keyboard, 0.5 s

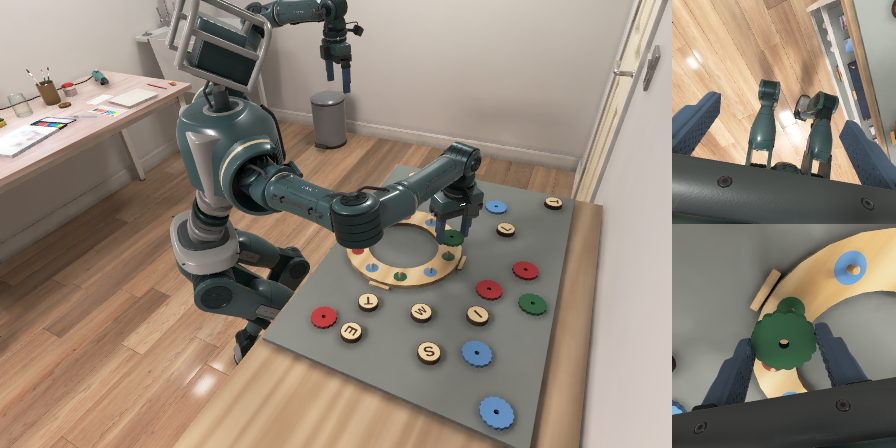R 233 674 795, 0 100 1, -94 0 -34, 56. L -25 466 1290, 0 100 0, 40 0 -92, 110. Base. Camera 760, -4 62 79, 100 7 0

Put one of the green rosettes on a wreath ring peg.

R> a5 f7 s10 x4
